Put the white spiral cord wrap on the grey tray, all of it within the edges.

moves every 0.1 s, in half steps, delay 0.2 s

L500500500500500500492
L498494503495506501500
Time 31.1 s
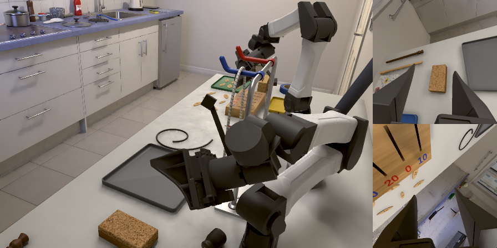C527 R556602545421556476483442420075 L495590376414548517546557569075

L494484506484518504490
L489464514469536509500
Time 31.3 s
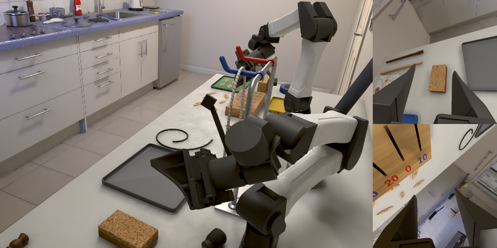C527 R556602545421556476483442420075 L495590376414548517546557568067

L485442521453552516495
L484428526441566523500
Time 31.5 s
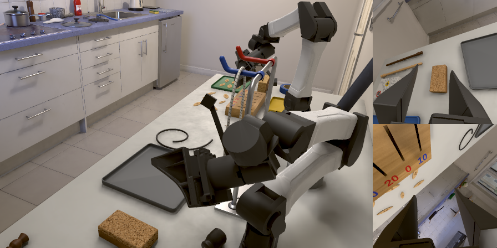C527 R556602545421556476483442420075 L495589377415549521550561562063

L487424529437574527496
L491426527437576530500
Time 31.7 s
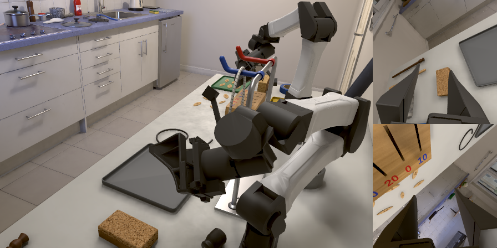C527 R556602545421556476483442420075 L493584379417549528556571542058

L499432525439576531496
L507436523440576533500
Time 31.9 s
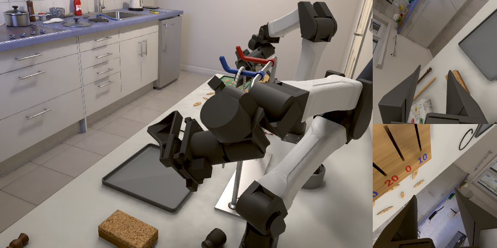C527 R556602545421556476483442420075 L492577382421548538555582512054

L515438526442576537495
L522440530443576540500
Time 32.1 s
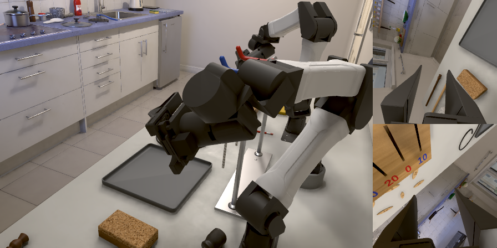C527 R556602545421556476483442420075 L492571384426548547546587483050

L530442532446574542496
L539442536447574548500
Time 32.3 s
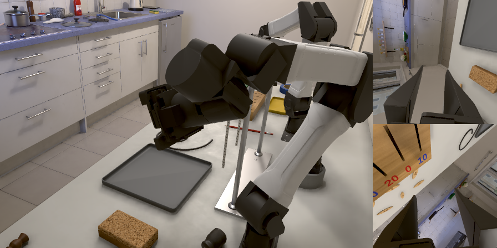C527 R556602545421556476483442420075 L493565386432549555527586458045

L548446536450574551496
L554452538453574553500
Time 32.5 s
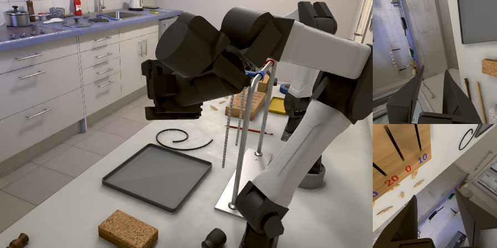C527 R556602545421556476483442420075 L496560389439550561504579439041

L560456537457572556495
L564458534457574558500
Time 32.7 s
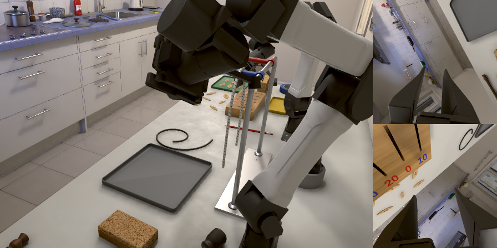C527 R556602545421556476483442420075 L501555392446551567475567430037

L565462532459572559496
L567466532462574561500
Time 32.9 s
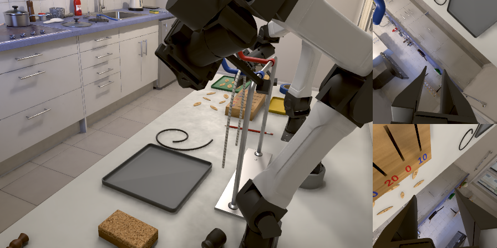C527 R556602545421556476483442420075 L506551396453551572448550431032

L570470531466574564500
L568476530470574564500
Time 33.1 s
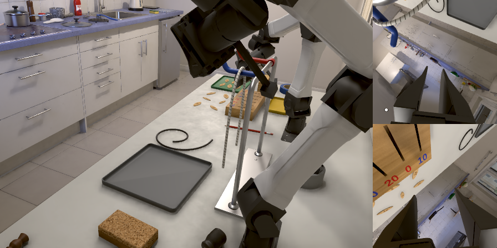C527 R556602545421556476483442420075 L512548399461552576425530441028

L566482531475574564500
L554484526480566560500
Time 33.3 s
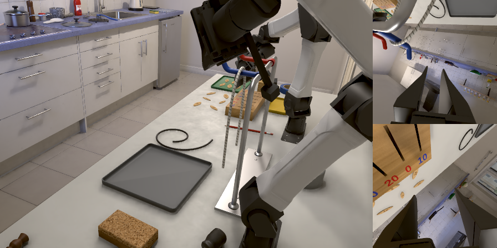C527 R556602545421556476483442420075 L518546402470554579409508459028

L543488522487556553500
L533492518491544541500
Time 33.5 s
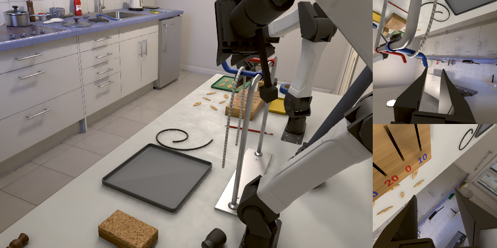C527 R556602545421556476483442420075 L524545405479555581402488483028

L518500516493530531500
L508500514495516520500
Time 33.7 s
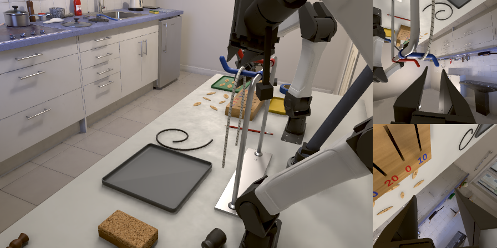C527 R556602545421556476483442420075 L529544406486556582404473502028

L499498509500506512500
L498498503
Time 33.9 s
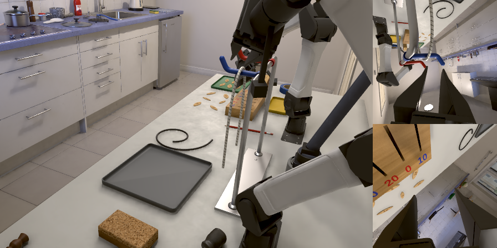C527 R556602545421556476483442420075 L531544407489557581407465512028

hold
hold
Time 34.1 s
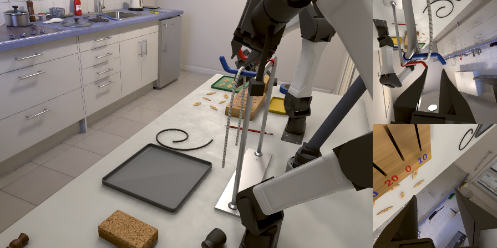C527 R556602545421556476483442420075 L531544408489556582409462514028

L498508503499496497500
L498518508496496495500
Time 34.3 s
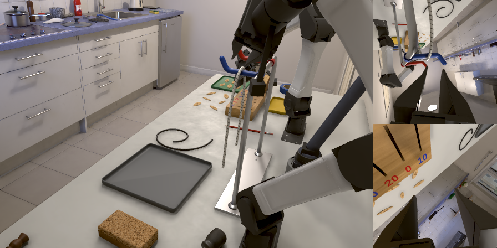C527 R556602545421556476483442420075 L531544408489556582409461515028

L499528513494498494500
L501532514493498493500
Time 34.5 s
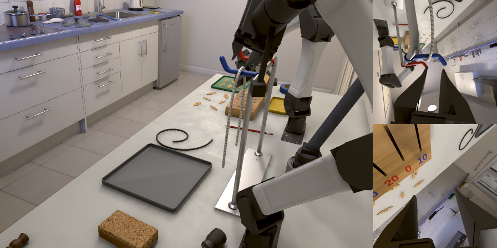C527 R556602545421556476483442420075 L531545408489557581408462514028

L501534514491498492500
L497532512490498494500
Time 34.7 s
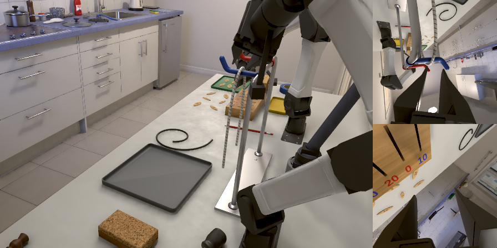C527 R556602545421556476483442420075 L531547409490559580408464514028

L497530512488500493500
L498528511488500493500
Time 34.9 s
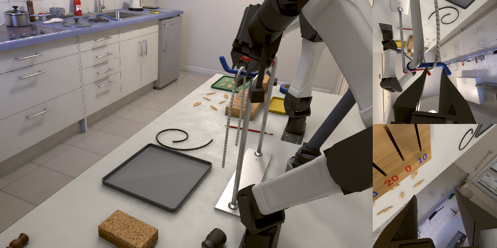C527 R556602545421556476483442420075 L531550410490561578407467515028

L499524509489498491500
L501520505491500492500
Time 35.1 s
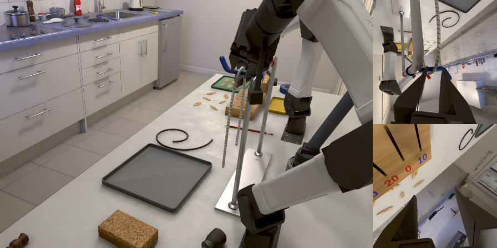C527 R556602545421556476483442420075 L531552411492564576406469516028

L501514503
hold
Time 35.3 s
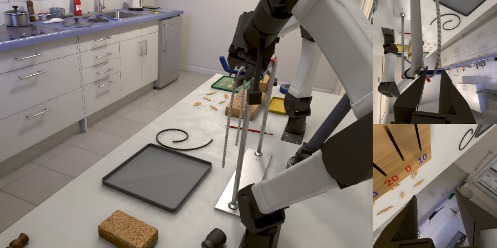C527 R556602545421556476483442420075 L531554412492566575406471516028

hold
L501510498497500498472
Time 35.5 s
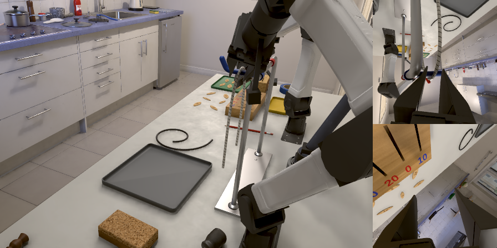C527 R556602545421556476483442420075 L531554412493567574406472517028

hold
hold
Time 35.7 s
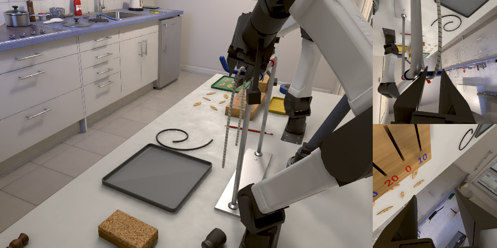C527 R556602545421556476483442420075 L531554412493567574406472517026

L501506498
hold
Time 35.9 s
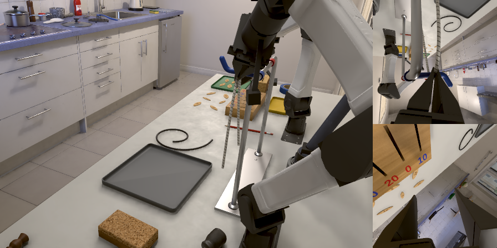C527 R556602545421556476483442420075 L531555412493567574405472517004

hold
hold
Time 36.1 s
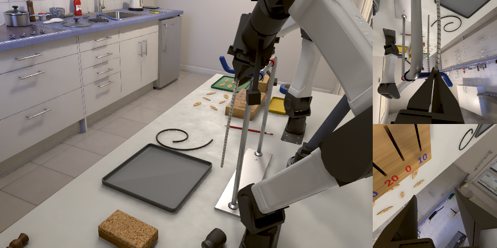C527 R556602545421556476483442420075 L531555412494567574405472517004

hold
hold
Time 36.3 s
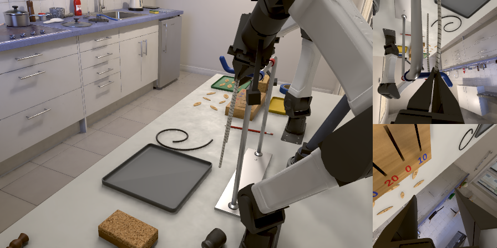C527 R556602545421556476483442420075 L531555412493567574405472517004

hold
L501490498
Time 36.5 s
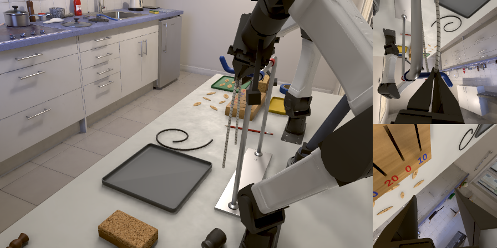C527 R556602545421556476483442420075 L531555412493567574405472517004

L500474500
L497454501503498499500
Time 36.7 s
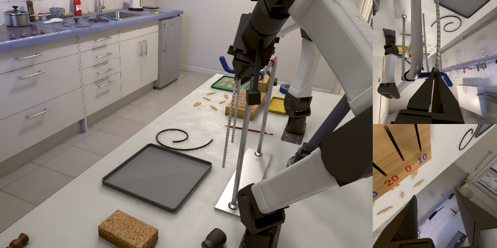C527 R556602545421556476483442420075 L531555412494567574405472517004

L492446505506496501500
L486448508509492501500
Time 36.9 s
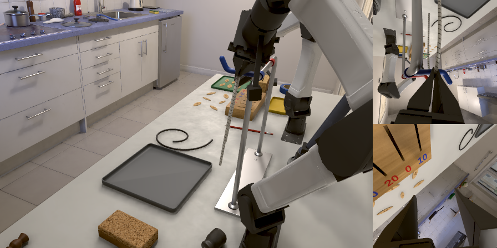C527 R556602545421556476483442420075 L531552412494568573405473517004

L477458511508488498500
L467474515505482491500
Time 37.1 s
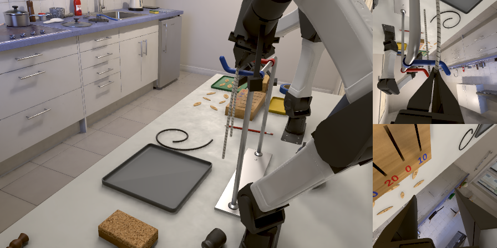C527 R556602545421556476483442420075 L530547413492566575405472516004

L458488519501478487500
L451496526498474480500
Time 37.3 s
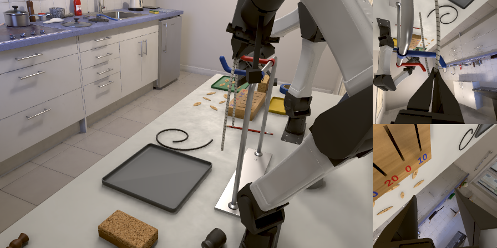C527 R556602545421556476483442420075 L527544414489564576405471511004

L445498529497472477500
L441504534497470475500
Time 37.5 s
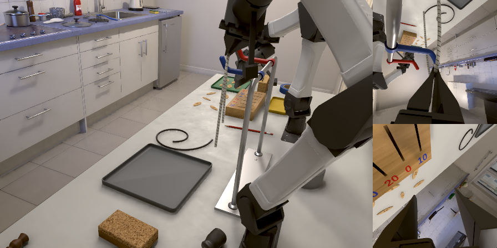C527 R556602545421556476483442420075 L523543416486565575403476504004

L441518534493470473500
L449540534488472469500
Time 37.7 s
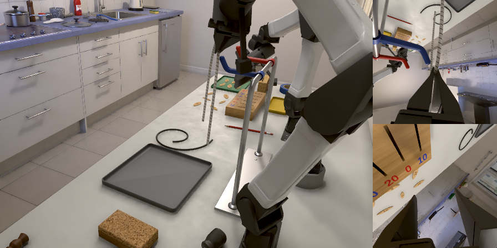C527 R556602545421556476483442420075 L518543419484566573402482494004

L454552528487476468500
L463558522486480470500
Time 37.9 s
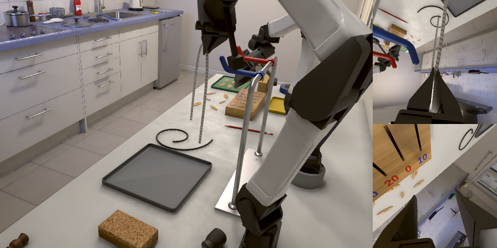C527 R556602545421556476483442420075 L512545422483570569402491485004

L469560516483482473500
L479550511487488478500
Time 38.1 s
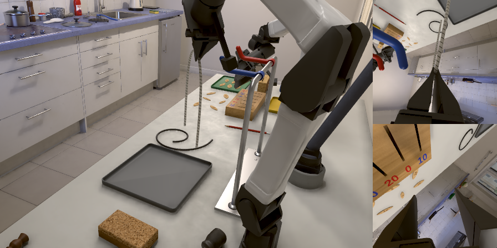C527 R556602545421556476483442420075 L508550425485575565402499479004

L485538509491490485500
hold
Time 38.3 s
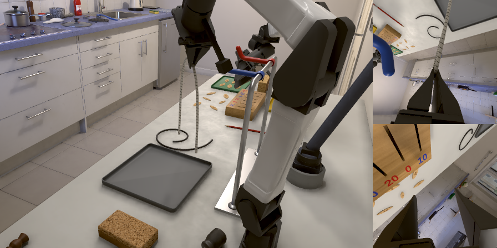C527 R556602545421556476483442420075 L506555426488579560404505474004

L493514503
hold
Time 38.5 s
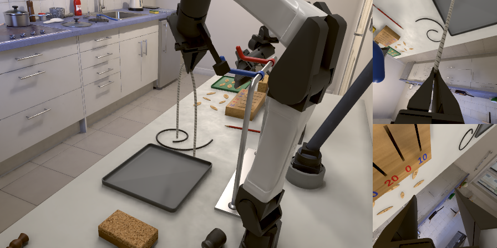C527 R556602545421556476483442420075 L506558426490581558404508472004

hold
hold
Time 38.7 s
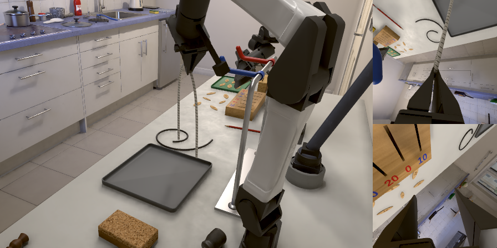C527 R556602545421556476483442420075 L505558427490581558405509471004

hold
hold
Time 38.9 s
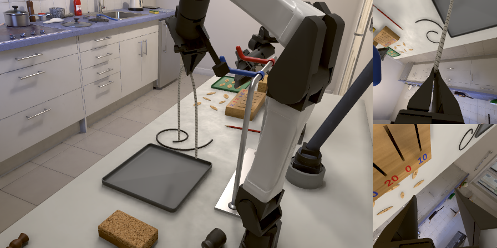C527 R556602545421556476483442420075 L505558427490581558405509471004

hold
hold
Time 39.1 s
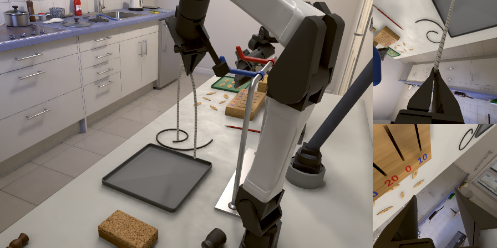C527 R556602545421556476483442420075 L505558427490581558405509471004

hold
hold
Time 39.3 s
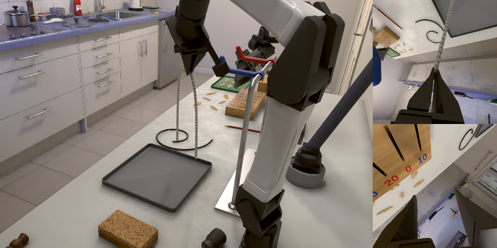C527 R556602545421556476483442420075 L505558427490581558405509471004

hold
hold
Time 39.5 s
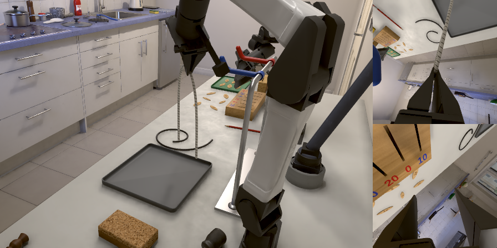C527 R556602545421556476483442420075 L505558427490581558405509471004

hold
hold
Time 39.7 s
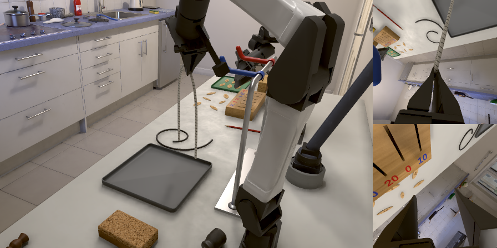C527 R556602545421556476483442420075 L505558427490581558405509471004

hold
hold
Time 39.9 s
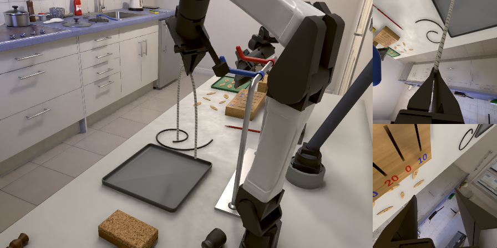C527 R556602545421556476483442420075 L505558427490581558405509471004

hold
hold
hold
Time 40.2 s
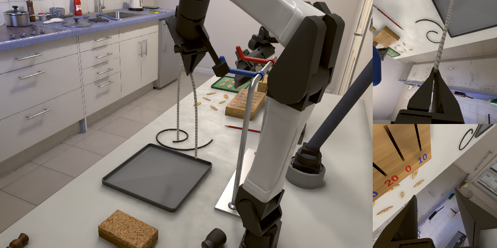C527 R556602545421556476483442420075 L505558427490581558405509471004

hold
L493512500498498496500
L489524498493500493500
L487542494486502489500
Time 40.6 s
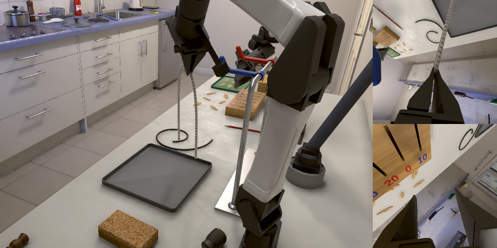C527 R556602545421556476483442420075 L505558427490581558405509471004

L485562493481504486500
L479576499478504482500
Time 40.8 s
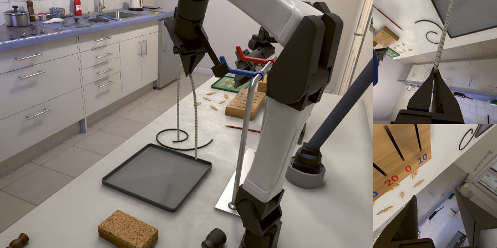C527 R556602545421556476483442420075 L505560426491582557405510471004

L471582508476502481500
L461576525477498484500
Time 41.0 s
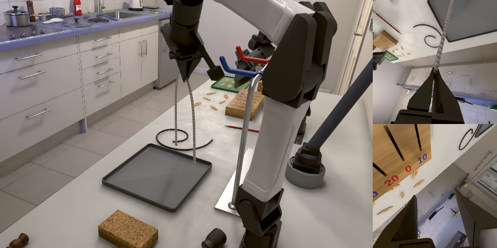C527 R556602545421556476483442420075 L503564426494585552405511471004

L455570536481494489500
L444564538487492494500
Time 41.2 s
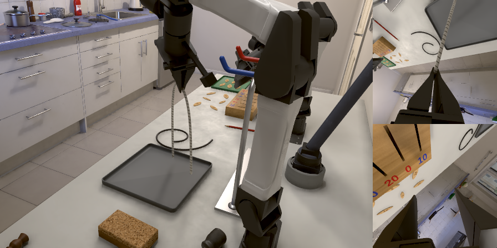C527 R556602545421556476483442420075 L501571427500589546405515471004

L435562533493492500500
L432562519497496505500
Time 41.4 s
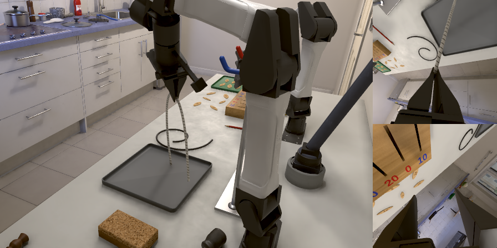C527 R556602545421556476483442420075 L498578429504592539407518469004

L428564498498496508500
L435568476496498510500
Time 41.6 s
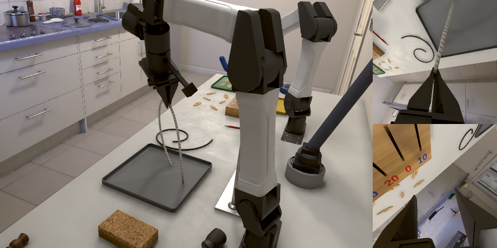C527 R556602545421556476483442420075 L493584432504593537407518467004

L443574463493500507500
L451578454493502507500
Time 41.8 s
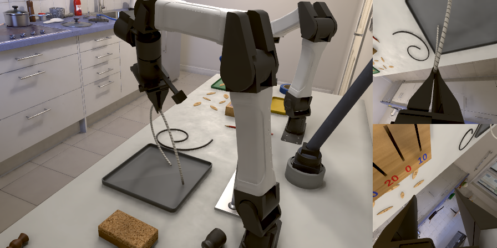C527 R556602545421556476483442420075 L486588434501593538407515466004

L455574451493502507500
L459576449494502510500
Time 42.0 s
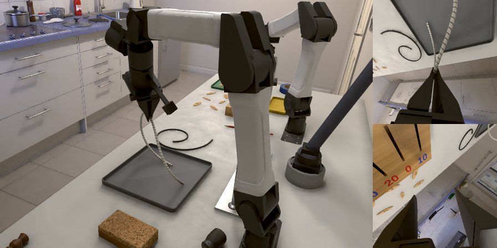C527 R556602545421556476483442420075 L481594431498593537407511465004

L463574449494500510500
L468576452494498510500
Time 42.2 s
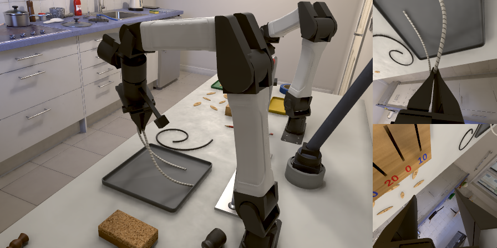C527 R556602545421556476483442420075 L477601427496594535406509466004

L473572456494498510500
L479572466495496509500
